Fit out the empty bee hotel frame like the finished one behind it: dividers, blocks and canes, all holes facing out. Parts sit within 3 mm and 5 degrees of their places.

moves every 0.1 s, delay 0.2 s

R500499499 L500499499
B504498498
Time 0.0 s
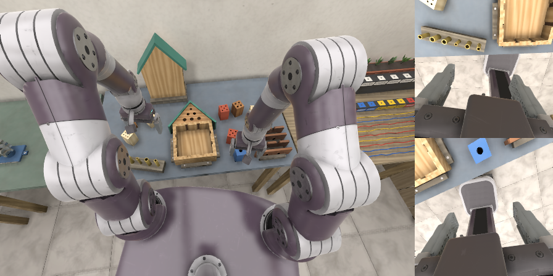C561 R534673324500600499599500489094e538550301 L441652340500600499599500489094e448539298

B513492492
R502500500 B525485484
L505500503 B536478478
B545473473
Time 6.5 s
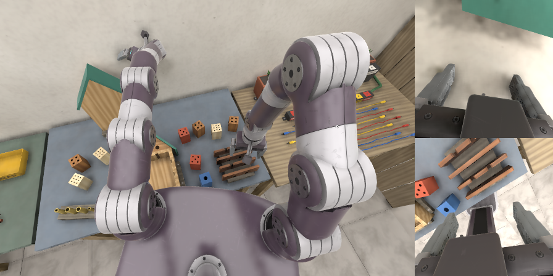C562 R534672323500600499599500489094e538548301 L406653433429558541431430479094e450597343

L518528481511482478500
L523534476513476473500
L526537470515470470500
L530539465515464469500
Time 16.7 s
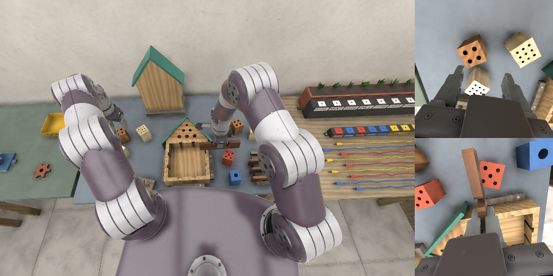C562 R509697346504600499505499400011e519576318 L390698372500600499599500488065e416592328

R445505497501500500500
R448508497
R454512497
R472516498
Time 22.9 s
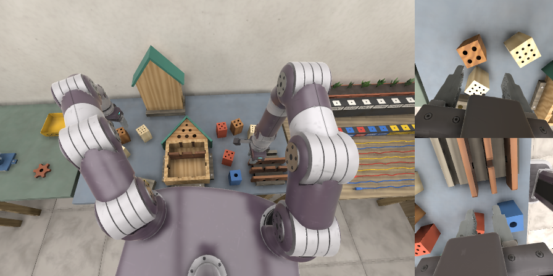C562 R551702330500600499505499400029e548575320 L390698372501600499599499488065e415592328

R544514491
R533521494
R519521498501500500500
R508517500
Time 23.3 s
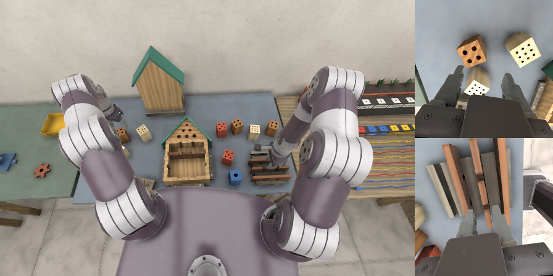C561 R570707326499600499505499400029e567579320 L389698372500600499599499488065e415592328

R502509501
Re494506487
Re494503486
Re494503487
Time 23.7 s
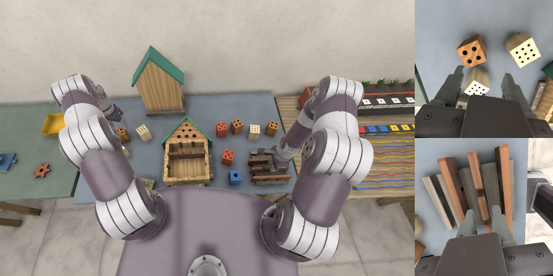C562 R573713326499600499505500400029e572586320 L389698372500600499599499488065e415592328

hold
hold
R500506498
R499513498
R500518499
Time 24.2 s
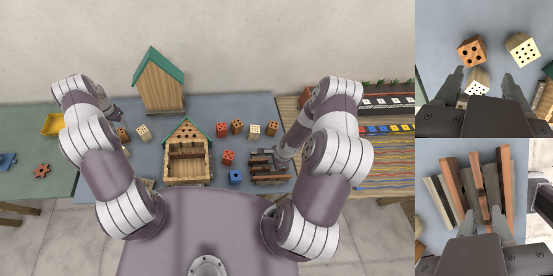C562 R573713326500600500505500400029e571586320 L389698372500600499599499488065e415592328

R500521499
R501517499500500500500
R501510499
R500504499
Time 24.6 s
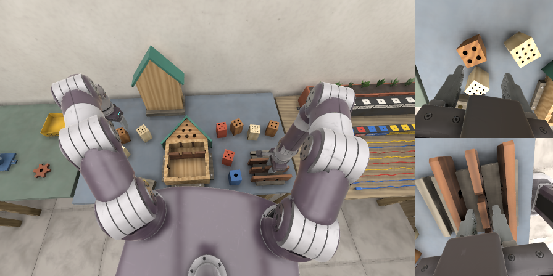C562 R573721326499600499505499400029e572593322 L389698372500600499599499488065e415592328

hold
hold
R501499499500500500471
hold
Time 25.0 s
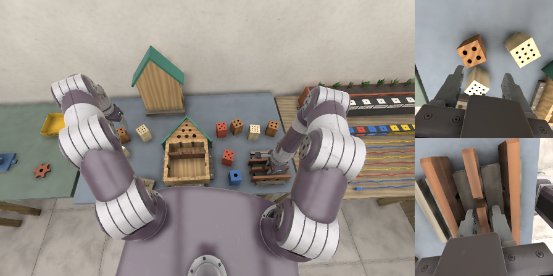C562 R573724326500600499505499400029e572596322 L389698372500600499599499488065e415592328

hold
hold
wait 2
R500489499
R500477499
